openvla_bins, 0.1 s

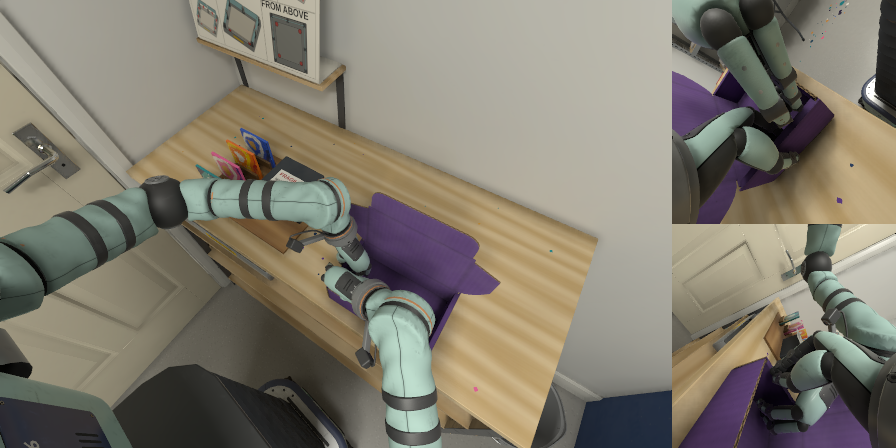R 5 109 613, 0 11 99, -79 -60 7, 0, tips 11 36 104, 19 41 105, 3 44 105. L 28 95 676, -11 36 92, -79 -60 14, 6, tips 13 -29 104, 18 -49 105, 4 -47 104. Base. Camera 646, -6 -54 -84

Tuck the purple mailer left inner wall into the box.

130 127 122 126 129 128 0 127 127 128 128 130 129 128 128 128 128 128 128 128 128 128 0 128 131 129 128 127 128 128 126 129 128 128 128
